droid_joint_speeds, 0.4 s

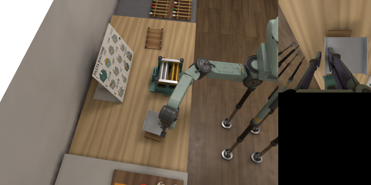R joints -12 113 -96 60 -69 108 -8, 676 384 116, -4 -20 -98, 98 -18 0, 20. Torso joints 549. Base. Camera 704 968 1387, 11 -52 -85, -99 -17 -2

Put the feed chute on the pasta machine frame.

[0.00, 0.00, 0.00, 0.00, 0.00, 0.00, 0.00, 1.00, 0.000, 0.000, 0.000, 0.000]
